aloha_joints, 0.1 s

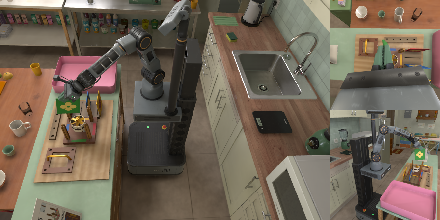R joints -39 12 101 135 -32 57, 528 284 356, 73 10 -67, 20 -98 6, 3. Torso joints 516. Base. Camera 106 1133 1336, -8 -62 -78, -100 4 7
[-0.676, 0.201, 1.766, 2.350, -0.558, 1.002, 0.03, 0.516, 0.000, 0.000, 0.000]

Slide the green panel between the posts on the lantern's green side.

[-0.713, 0.275, 1.634, 2.488, -0.701, 0.990, 0.00, 0.516, 0.000, 0.000, 0.000]
